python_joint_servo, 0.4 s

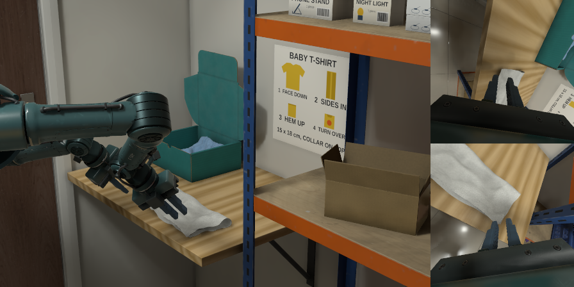R joints 92 25 -127 101 -144 60 -123, 542 -123 73, 64 -6 -76, 56 -65 52, 18. L joints 30 25 -49 104 7 -80 146, 531 128 67, 64 3 -77, 76 7 64, 19. Torso joints 437. Base. Camera -267 -1405 754, 56 77 -31, 81 -59 -1
right.servo_j([1.600, 0.431, -2.214, 1.768, -2.521, 1.041, -2.145])
right.gripper.move(0.018)
left.servo_j([0.525, 0.437, -0.856, 1.813, 0.127, -1.393, 2.544])
left.gripper.move(0.019)
torso.move(0.437)
base.move(0.000, 0.000, 0.000)

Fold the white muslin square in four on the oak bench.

right.servo_j([1.587, 0.445, -2.178, 1.774, -2.502, 1.063, -2.074])
right.gripper.move(0.050)
left.servo_j([0.561, 0.461, -0.882, 1.817, 0.175, -1.397, 2.432])
left.gripper.move(0.051)
